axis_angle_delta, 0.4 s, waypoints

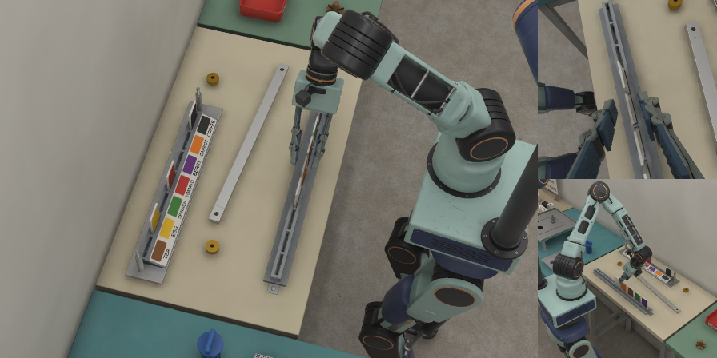R 352 20 959, -4 49 -87, 100 9 0, 33. Base. Camera 122 1053 2585, 15 -50 -85, -94 -33 3

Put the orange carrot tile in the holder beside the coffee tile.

position: 0.0 -0.2 -3.5; rotation: 0.56 0.81 -0.17 0.2; gripper: 2.3
base: 0.0 0.0 0.0
